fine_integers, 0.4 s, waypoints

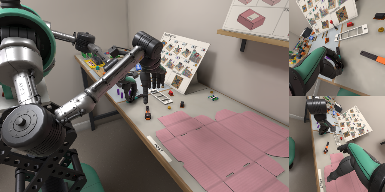R 383 -359 184, 1 0 -100, 64 77 1, 96, tips 15 -12 123, 21 106 124, 4 106 125, -13 107 122, -28 104 102. L 428 -100 32, 0 -1 -100, -85 -53 0, 22, tips 15 -25 124, 24 -62 125, 6 -63 125, -9 -41 60, -21 -40 54. Base. Camera 74 -884 494, 43 77 -47, 87 -49 -1
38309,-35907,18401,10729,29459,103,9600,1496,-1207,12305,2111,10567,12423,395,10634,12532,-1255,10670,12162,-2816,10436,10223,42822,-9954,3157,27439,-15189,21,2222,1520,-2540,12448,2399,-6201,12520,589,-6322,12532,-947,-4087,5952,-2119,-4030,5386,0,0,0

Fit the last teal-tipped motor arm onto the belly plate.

38395,-35928,18430,10729,29456,99,9600,1492,-1200,12307,2113,10562,12425,393,10631,12533,-1256,10666,12164,-2816,10434,10224,43034,-5487,9157,26792,-16437,-27,785,1597,-3275,12320,2346,-5878,12427,582,-5964,12419,-958,-4114,5943,-2087,-4030,5376,9,9,1
